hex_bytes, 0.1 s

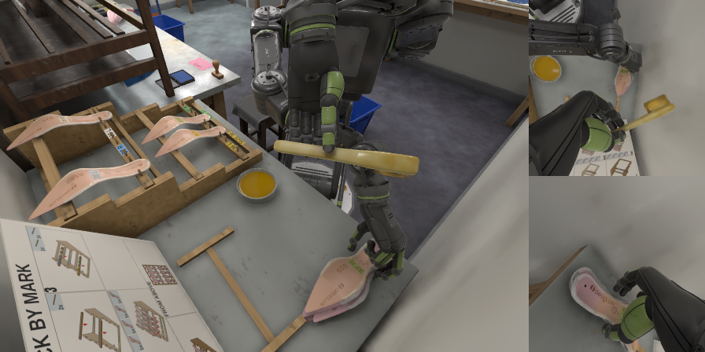R 217 540 242, -31 92 -25, 64 1 -77, 56, tips 13 11 124, 21 82 125, 4 82 126, -10 40 66, -22 39 60. L 83 231 260, -4 35 -93, -20 -92 -34, 4, tips 14 -39 125, 21 -56 124, 3 -59 125, -13 -59 121, -28 -65 110. Base. Camera 1387, -1 75 67, 100 1 0

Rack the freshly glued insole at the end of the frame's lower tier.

80480180980080080069B800800800800800800800800800800800800800800800800800800800800800FFF800800800800800800800800800800800800800800800800800800
